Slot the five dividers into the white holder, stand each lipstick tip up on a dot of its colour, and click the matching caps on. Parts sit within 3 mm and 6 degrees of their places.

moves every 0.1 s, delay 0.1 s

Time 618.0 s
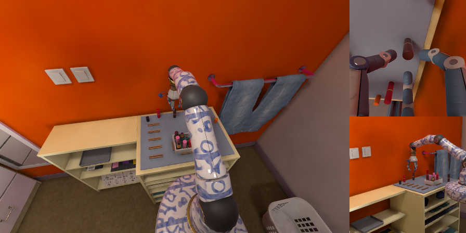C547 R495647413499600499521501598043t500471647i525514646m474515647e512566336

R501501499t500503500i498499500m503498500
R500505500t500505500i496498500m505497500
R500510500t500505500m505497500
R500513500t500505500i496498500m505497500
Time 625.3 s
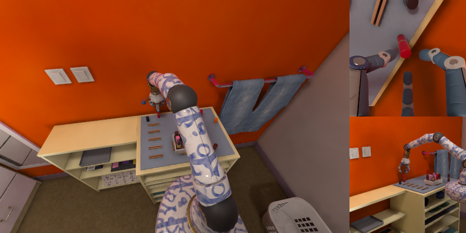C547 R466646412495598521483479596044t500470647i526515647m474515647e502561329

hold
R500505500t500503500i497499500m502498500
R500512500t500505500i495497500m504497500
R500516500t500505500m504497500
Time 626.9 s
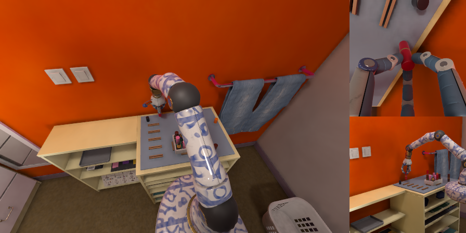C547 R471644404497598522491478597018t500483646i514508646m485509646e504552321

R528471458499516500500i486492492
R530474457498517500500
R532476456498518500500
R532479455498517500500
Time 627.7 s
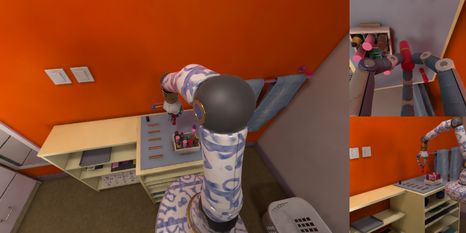C547 R496627370506598519534480592018t500483646i514508646m485509646e517532291

R531496458498516500500
R523504468498512500500
R514510480498508499500
R507509491
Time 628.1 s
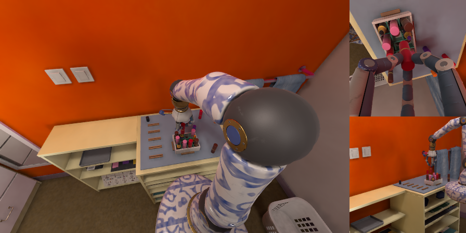C546 R507627355509598517551481584018t500483646i514508646m485509646e525528277

hold
hold
R500500500
R500501500
R500508500499500500500
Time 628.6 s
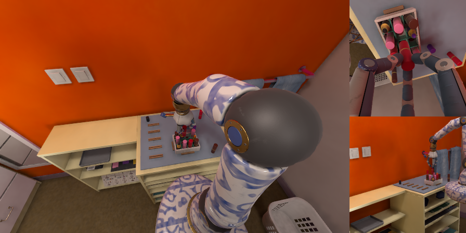C547 R508628354511598515553481583018t500483646i514508646m485509646e525528276

R499516501497500501500
R499525502
R500531501
R501533500
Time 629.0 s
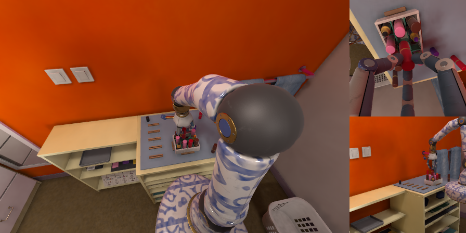C547 R508635354510599513553484583018t500483646i514508646m485509646e523529280

R500532500
R500526499
R500517499
R500508499
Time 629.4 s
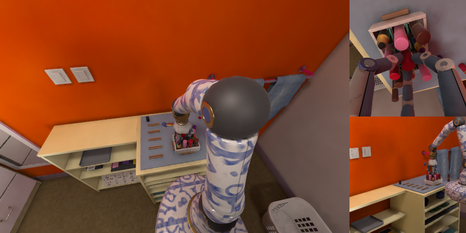C547 R508649354510599512553484583018t500483646i514508646m485509646e519531289

hold
R500500500
Ri486493493
Rt500509496i489495495m511494495
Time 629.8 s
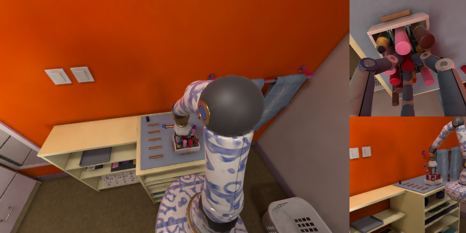C547 R508650354510599513553484583018t500483646i514508646m485509646e518531289

R500500501499500501500t500503499i496498499m504498499
R500501502497500502500t500499500i501500500m499500500
R501501501498500502500t500499500m499500500
R501501500t500498499i501501499m499501499
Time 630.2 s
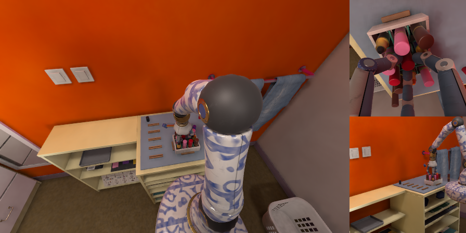C547 R508650354508599510553487584021t500482647i515509647m483509647e519531290

Rt500498499i502501499m498501499
R500499500t500494500i506503500m495503500
R501491499t500491500i509506500m492505500
R504481498499501500500t500492501
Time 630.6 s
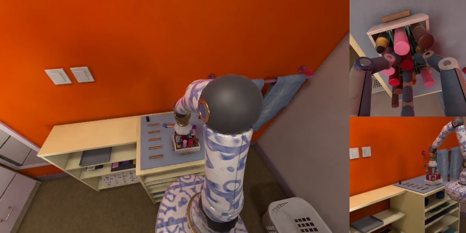C547 R508650354508599510553487584029t500477646i519510646m480511646e519531290

R518477495498501501500m496503500
R533479492497501502500
R545486489497501503500
R551493487496501502500
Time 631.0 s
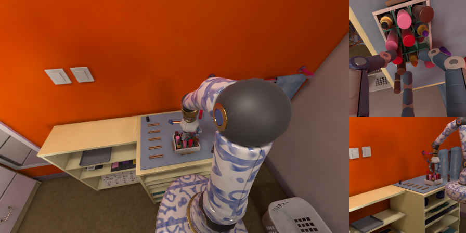C547 R517641352505600508555491583042t500471647i525515646m475515646e523529284

R553500486496501502500
R552503487496501502500
R551506487496501502500
R547509488497501501500
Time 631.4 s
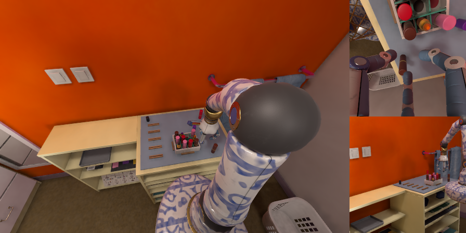C547 R539641346501600503556497583042t500471647i525515646m475515646e529528280

R535511491498501501500
R522512494498501500500
R511507498
hold
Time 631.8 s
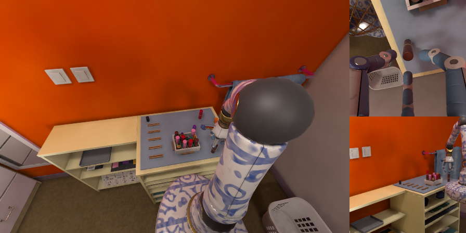C547 R552646343500600499557501582042t500471647i525515646m475515646e531529285

R500500500500500500500
hold
hold
R500505500t500503500i499499501m501499501
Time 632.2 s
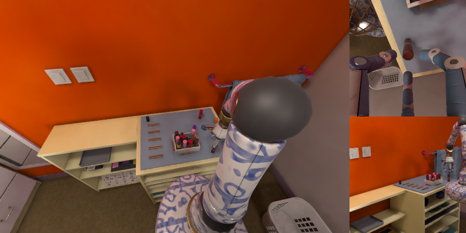C547 R552646343500600499557501582042t500471647i525515646m475515646e531529286

R500510500t500506500i497498501m503498501
R500513500i496498500m504497500
R500513500t500506500i495497500m505497500
R500511500t500506500i495497500m505497500
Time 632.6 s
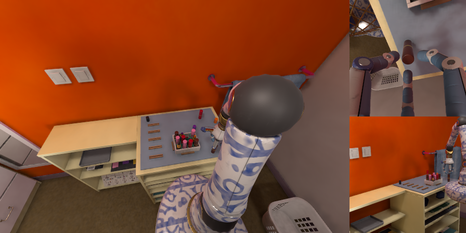C547 R552650343500600499557501582034t500476647i522513647m478513647e531530288

R500508500t500506500i495497500m505497500
R500504500t500506500i495497500m505497500
Rt500506500i495497500m505497500
Rt500506500i495497500m505497500
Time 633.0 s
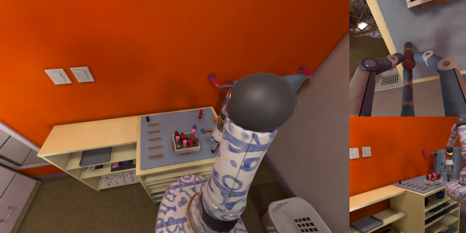C547 R552653343500600499557501582021t500484647i517510647m483510647e531531291

R500498500t500503498i496497498m504498498
R499490501t500507495i490494494m510494494
R496479502t500511494i485491491m515491491
R489467504500498500500t500512494i484491491m515491491
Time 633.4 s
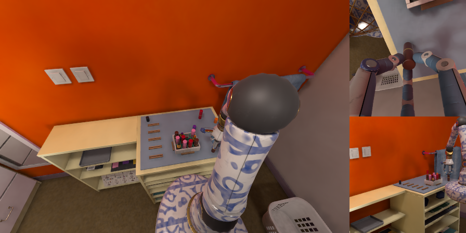C547 R552650343500600499557501582018t500485646i516509647m485509647e531531290

R480459507500497500500
R471457510500497500500m515492492
R464460513500497500500
R458466515499497500500
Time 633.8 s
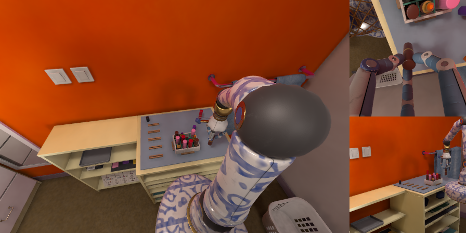C547 R543634347500600500554500584017t500485646i515509647m485508646e530528279

R455473517499497500500
R453483518500496501500
R455493517500496501500
R467505512
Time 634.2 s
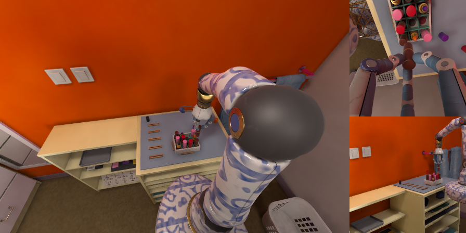C547 R524624353500600499549501587017t500485646i515509647m485508646e528528278

R481513507500499501500
R492511503
hold
hold
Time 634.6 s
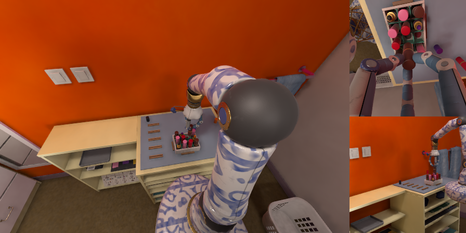C547 R516628356500600499548501588017t500485646i515509647m485508646e525529283

hold
hold
R500507499
R499516498
R499526499
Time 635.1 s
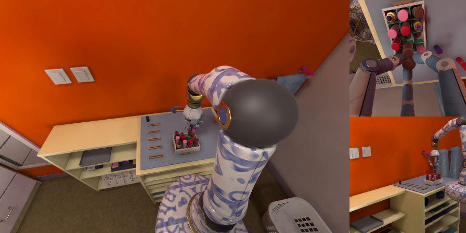C547 R516629356500600499548501588017t500485646i515509647m485508646e525529284

R500531500501500500500
R500533500
R500532500
R500525500
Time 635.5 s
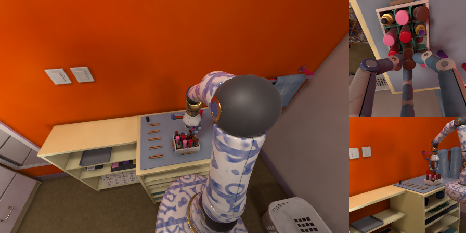C547 R516641355500600500548501588017t500485646i515509647m485508646e523530289

R501517499
R501508499
hold
hold
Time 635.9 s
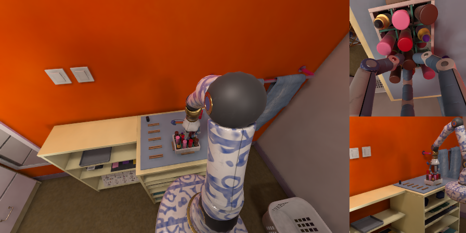C547 R516649355500600500548500588017t500485646i515509647m485508646e522532294

hold
R499501500t500506497i492495496m508496496
Rt500501500i499500500m501500500
R500501500t500499500i501500500m499500500
Rt500498500i501501500m499501500
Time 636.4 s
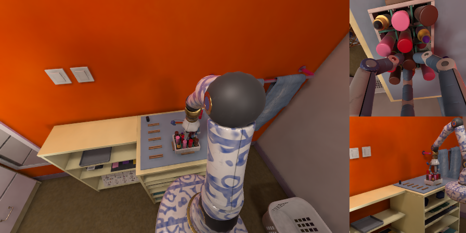C547 R516650355500600500548500588021t500484647i517510647m484509647e522532294

R500501500t500498499i501501499m498501499
R500500500t500497499i502501499
R500498500t500498500m498501500
R501496500t500498500i501500500m499500500
R501491500t500498500
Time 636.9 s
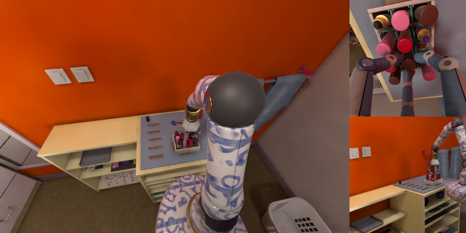C547 R516649355500600500548500588025t500481646i518511646m482510646e522532294

R500487500t500498500
R500490500m500501500
hold
hold
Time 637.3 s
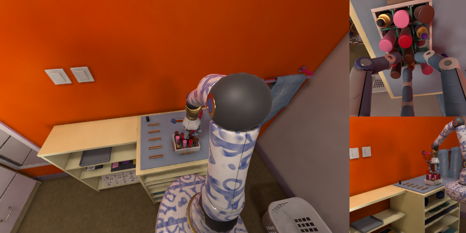C546 R516645355500600500548500588027t500479646i519511646m482510646e523531292

hold
R503494506500502500500t500496500i503502500m497502500
R506489514500506500500t500492500i507504500m493504500
R512489527500510500500
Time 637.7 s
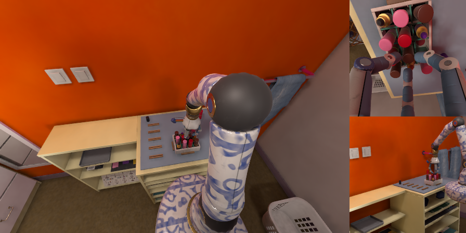C547 R517645356500600500549500587028t500478646i519511646m481511646e523531292

R517493538499512500500
R521497544499514500500
R523500547500515500500
R523501547501516500500
